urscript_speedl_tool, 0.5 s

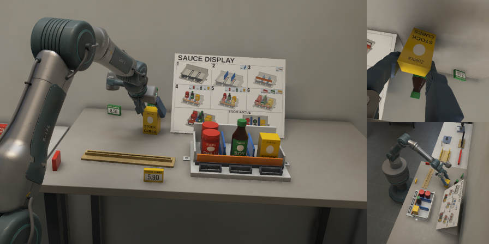R -112 505 1305, 12 77 63, -98 0 20, 57. Base. Camera 581, 2 38 92, 100 -5 0

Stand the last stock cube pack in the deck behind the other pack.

speedl(in_tool([-0.069, -0.078, -0.112, -0.01, 0.00, -0.01]), a=5)
rq_move(105)
set_base([0.000, 0.000, 0.000])
